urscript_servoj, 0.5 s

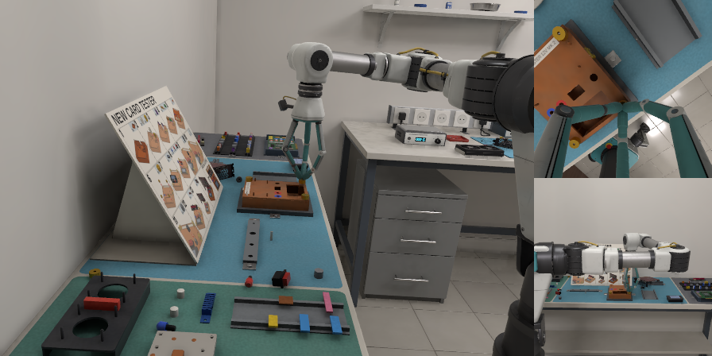R joints 93 104 -84 114 -88 94 1, 328 -495 62, 0 0 -100, -99 -16 0, 0, tips 0 -8 198, 5 2 198, -5 2 198. Torso joints 291. Base. Camera 647 548 398, -20 -93 -31, -98 19 6
servoj([1.6275, 1.8168, -1.4728, 1.9879, -1.5435, 1.6322, 0.0130])
rq_move(255)
set_thumb([0.000, -0.008, 0.198])
set_index([0.005, 0.002, 0.198])
set_middle([-0.005, 0.002, 0.198])
set_torso([0.291])
set_base([0.000, 0.000, 0.0000])

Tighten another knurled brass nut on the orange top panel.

servoj([1.6764, 1.8148, -1.5261, 1.9867, -1.5556, 1.6360, -1.2091])
rq_move(249)
set_thumb([0.000, -0.008, 0.200])
set_index([0.008, 0.005, 0.200])
set_middle([-0.007, 0.005, 0.200])
set_torso([0.295])
